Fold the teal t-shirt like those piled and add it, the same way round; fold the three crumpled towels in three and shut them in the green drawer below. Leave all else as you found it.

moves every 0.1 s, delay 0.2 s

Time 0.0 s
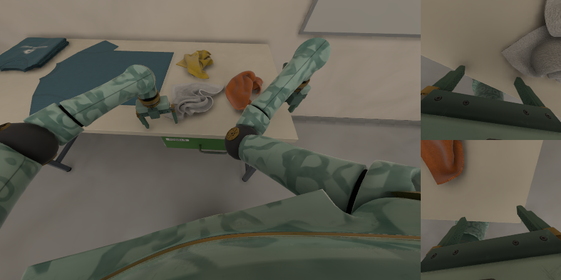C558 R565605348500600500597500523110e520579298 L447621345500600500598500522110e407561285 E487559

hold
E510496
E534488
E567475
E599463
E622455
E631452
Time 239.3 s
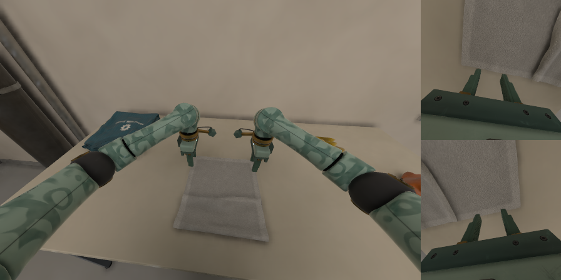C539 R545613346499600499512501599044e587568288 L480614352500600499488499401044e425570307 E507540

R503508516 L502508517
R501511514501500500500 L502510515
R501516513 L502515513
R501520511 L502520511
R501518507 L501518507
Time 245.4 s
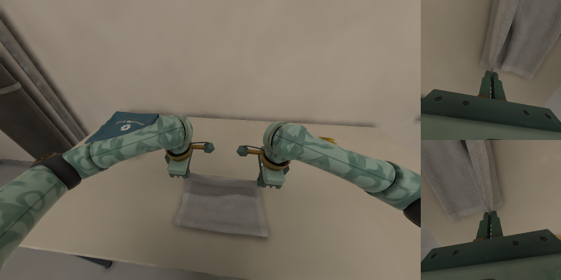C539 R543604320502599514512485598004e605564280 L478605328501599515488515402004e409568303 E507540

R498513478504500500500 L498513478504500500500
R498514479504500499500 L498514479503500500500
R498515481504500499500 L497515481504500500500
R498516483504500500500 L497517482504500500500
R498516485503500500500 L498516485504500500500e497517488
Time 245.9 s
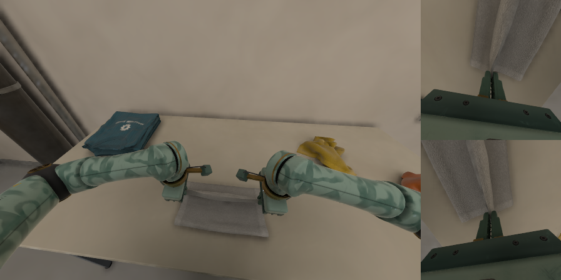C539 R541612307503597523512477597004e608570274 L477612314502597522488523403004e405573299 E507540

R498515487503500499500 L499515488503500500500
R498513489503500499500 L499514490503500499500
R499511492 L499512492
R500509494502500500500 L499509494502501500500
R500506496 L500506496
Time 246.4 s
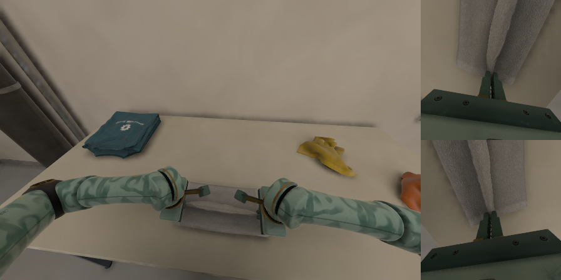C539 R540620300504596528512472595004e608577270 L476621307504596528488528405004e403581293 E507540

R500503497 L500503497
hold
hold
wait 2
R499501496495500501526 L499501496495499500526
R498502491490500501500 L498502491490499501500
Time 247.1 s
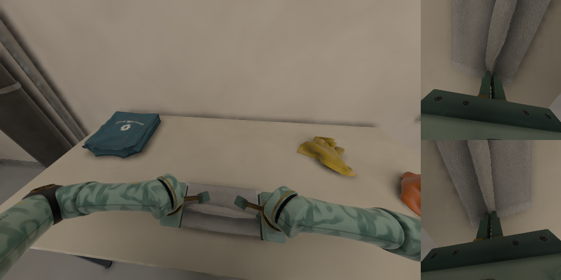C539 R540622298504596529512470595004e608579268 L476623306504596529488530405004e402583291 E507540

R498501486487500502500e499498503 L498502485487500502500
R498500481486500502500e500498502 L498501480485500502500
R498499480487500502500 L498499480486500501500
R498498482489500501500 L498497482488500501500
R499496488493500500500 L498496489493500501500
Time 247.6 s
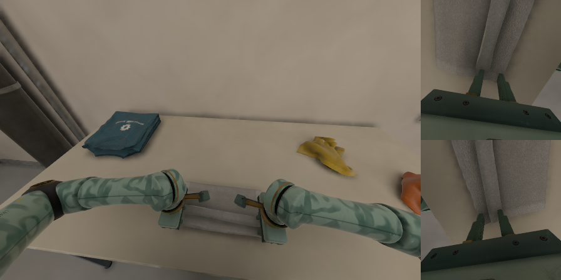C539 R539623292501599512512488599030e608578269 L475624300501599512488512401030e403580293 E507540

R500494496497500500500 L498494496497500500500
R502491499 L498491499
R503487499 L497487500
R504484499 L497484501
R504482500 L496482501
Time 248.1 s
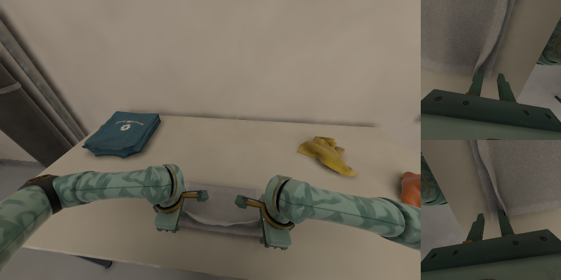C539 R539620287500600501512499599030e609575271 L474621295500600500488500401030e402577295 E507540

R505480500 L495480501
R505479499 L495479501e497485505
R504482499499500500500 L496482501e498488504
R503487500 L497487501e498490503
hold
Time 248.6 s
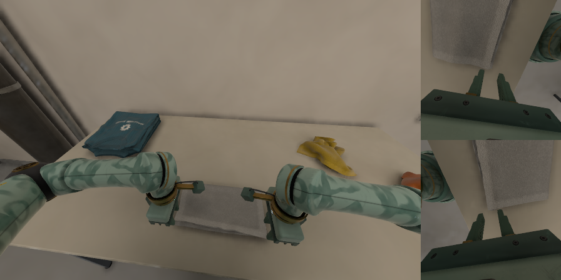C539 R541610287500600501513499599030e611566273 L471611296500600500488500401030e400569298 E507540

R501498500 L499498500
hold
hold
R497499505500498500510 L499498507500501500510
R493497513500497500500 L498497516500502500500
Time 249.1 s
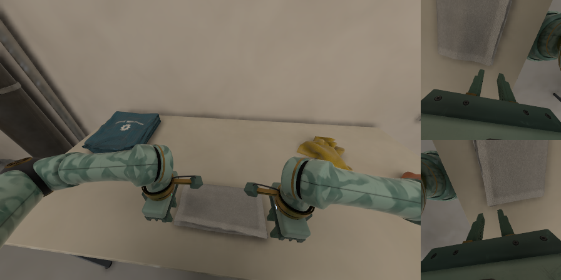C539 R542607287500600500512500599030e612563273 L470608296500600500488500401030e399567298 E507540

R488496522500495500500 L496496528500503500500
R486495529501493500500e482504514 L494494537500504500500
R484494533501492500500 L493493542500504500500
R483493534500491500500 L493492544501504500500e504500502
R482493535500491500500 L493492545501505500500e507501504
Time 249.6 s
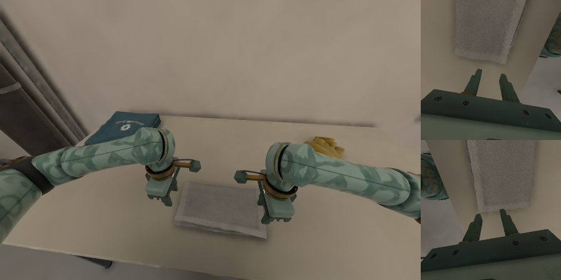C539 R537605298500600500503500600040e607564278 L468606310500600499483499402040e398565298 E507540

R482493535501491501500 L493493545501505500500e509500506
R483493535501491501500 L494493546501505500500e512499507
R483493536501491500500 L494492546501504500500e514499508
R483493536501491500500 L493492545501505500500e517499509
R482494535501491500500 L493493545501505500500e519499510
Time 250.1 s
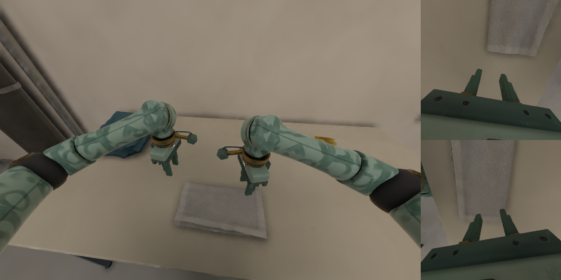C539 R528602317500600499486501599040e593564287 L465602335500600499474499403040e402565301 E507540

R483494534501491500500 L494492544501504500500e522498510
R485494531501492501500 L495493540501504500500
R488495524502494501500 L496495531502503500500
R492496517502496500500 L497496521502502500500
R496497509 L499497510
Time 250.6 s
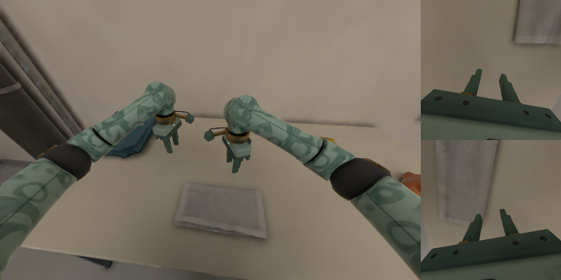C539 R519599335500600499471501596040e577562294 L461599358500600498467499406040e414564306 E507540

hold
hold
hold
hold
B501496499
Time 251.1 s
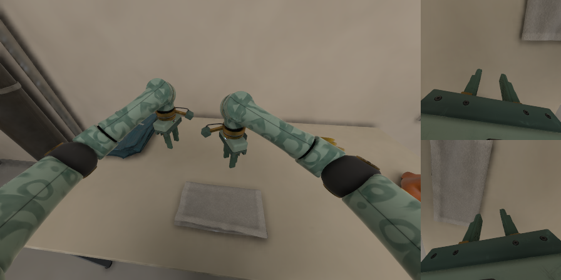C539 R517598339500600500468500595040e572562295 L461598362500600500465500406040e417563308 E507540

L500499500 B503488497
B506479496
B509471494
B511464492
B512458490
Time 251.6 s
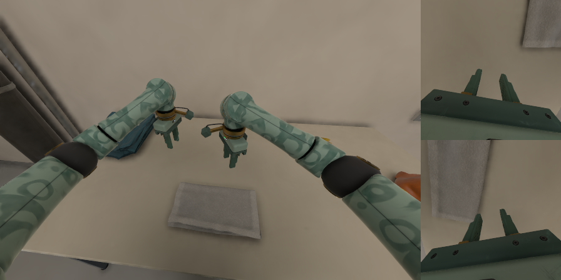C539 R518598339500600500468500595040e571562295 L461598362500600500465500406040e415563308 E507540

B513451489
B515445488
B517441487
B518437485
B518434485
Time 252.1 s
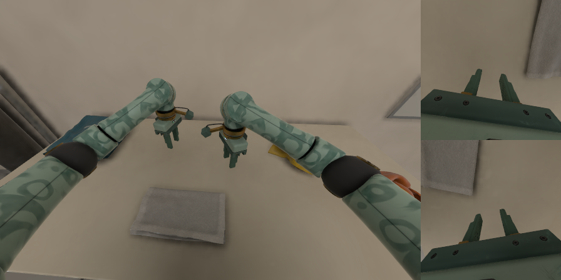C539 R518598339500600500468500595040e569562295 L461598362500600500465500406040e413563307 E507540

B518433485
B519433485
B519433485
B518435485
B517438486
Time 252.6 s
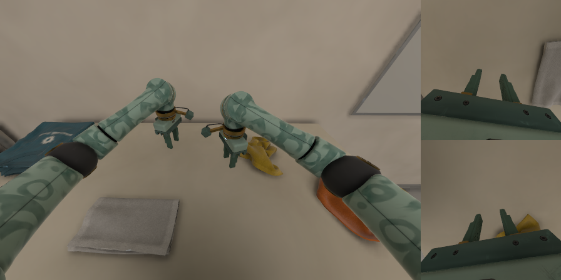C539 R518598339500600500468500595040e568562295 L461598362500600500465500406040e413563307 E507540

B516442487
B515447488
B513453489
B512459491
B510466492
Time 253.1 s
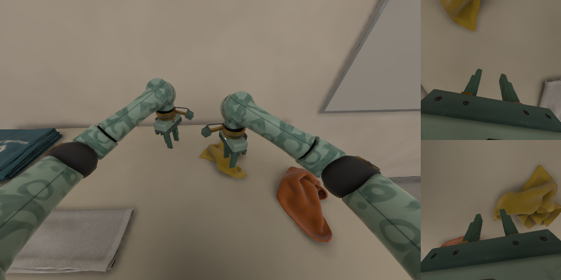C539 R517598339500600500468500595040e569562295 L461598362500600500465500406040e414563307 E507540

B507474494
B505482496
B503490498
hold
hold
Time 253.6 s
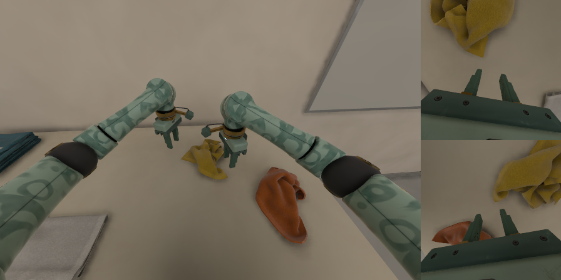C539 R517598339500600500468500595040e571562295 L461598362500600500465500406040e416563308 E507540

hold
hold
hold
R498503502500500500497 L502503503500501500500
R496507504 L505507507500502500500
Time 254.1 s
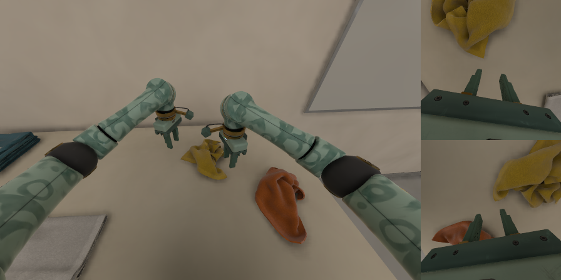C539 R517598339500600500468500595040e572562295 L461598362500600500465500406040e417563308 E507540

R495513507 L509513511500504500500
R494518509 L511517514501505500500
R493520509500501500500 L511520514501505500500
R493519508 L510521512501505500500
R495519507 L508521510501505500500
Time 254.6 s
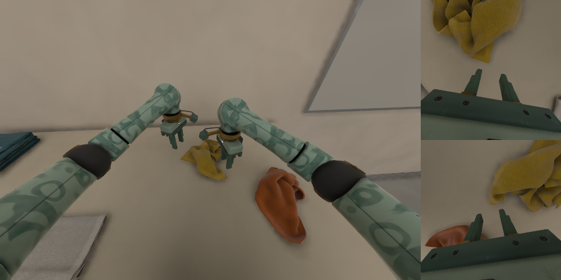C539 R515605342500600500469500595037e568565294 L465605367500600500460500408040e424565309 E507540

R496519505 L507521508501505500500
R496520503 L506521506501504500500
R497520503 L505522505
R497519502 L504522504
R497518501 L503521503
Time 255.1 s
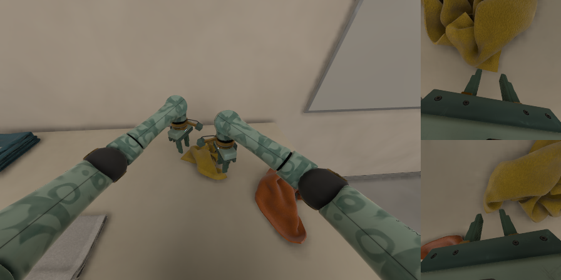C539 R513616345500600499469501595037e562570293 L469617372500600500452500412040e433569309 E507540

R498515501 L502516501
R500510500 L501511500
R500504500 L500506500
hold
R500500499500501500500
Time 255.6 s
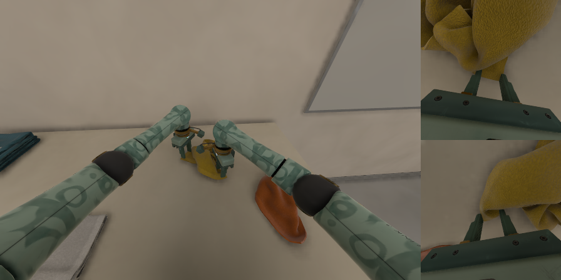C539 R512624346500600500469500595037e559574292 L470626373500600500452500412040e438571308 E507540

hold
R500499499
hold
R500501500 L500500499
R500502500 L500502499
R500503499 L500503499
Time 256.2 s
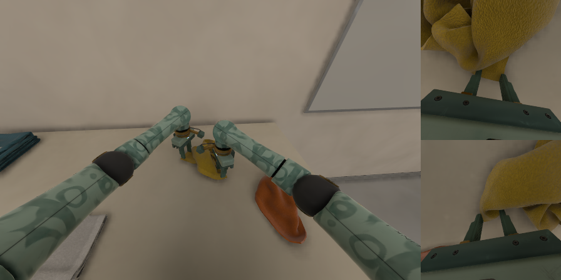C539 R512624346500600500470500595037e559574291 L470626373500600500452501412040e438571308 E507540

R500503499 L500503500
R500503499 L500503500
R500503499 L500503500
R500503500 L500503499
R500503500 L500503499
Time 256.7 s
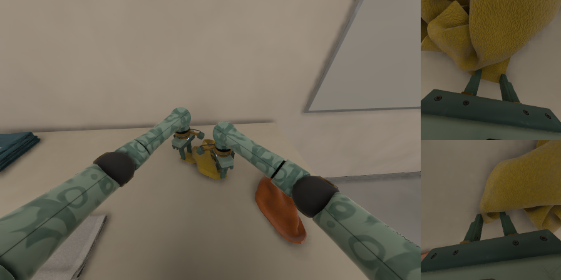C539 R512625346500600500470500595037e559575291 L470628373500600500452500412040e438571308 E507540

R501503500500500500500 L500504500
L500504500
hold
R499500500
R499501500
